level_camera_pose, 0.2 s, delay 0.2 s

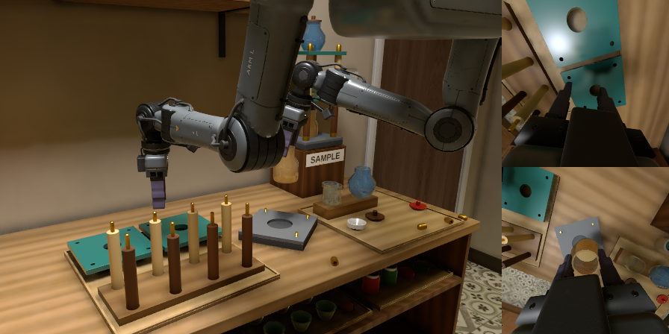R 98 251 1083, -23 97 11, 40 -1 91, 47. L -227 354 956, 0 100 0, -16 0 99, 50. Base. Camera 1292, 0 27 96, 100 -1 0
R524563521477597511540499591047 L443588489500600500484500599050 B500500500

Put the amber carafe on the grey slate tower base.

R518585516475597506520500598037
